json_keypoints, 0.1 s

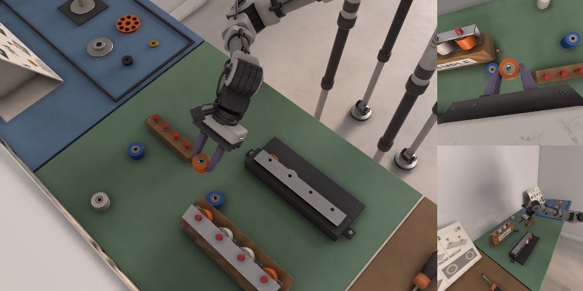R 804 125 98, 58 15 -80, 27 -96 2, 38. Base. Camera 990 577 986, -23 -45 -86, -86 51 -4
{"arm": {"points": [734.2, 107.5, 193.4, 796.4, 153.2, 97.1, 812.0, 97.5, 98.1]}, "base": [0.0, 0.0, 0.000]}

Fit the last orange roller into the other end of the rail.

{"arm": {"points": [682.8, 134.4, 194.2, 745.6, 175.4, 97.4, 758.1, 129.1, 97.9]}, "base": [-0.1, 0.2, 0.000]}
